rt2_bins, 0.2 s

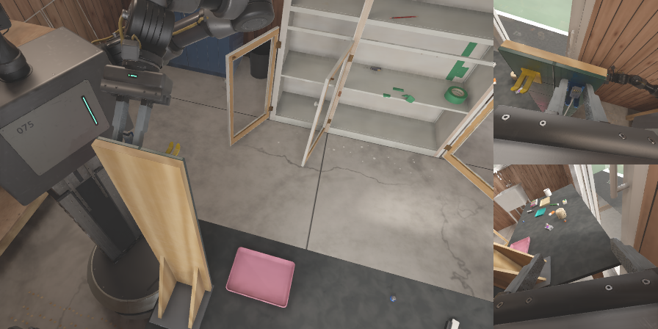R 405 -392 273, 89 28 -36, 26 -96 -11, 110. L 407 21 742, 36 -73 -58, -90 -44 0, 27. Base. Camera 791 -145 1171, -35 48 -81, 79 61 3

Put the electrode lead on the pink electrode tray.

0 128 128 128 128 128 128 0 127 130 131 128 128 128 206 128 128 128
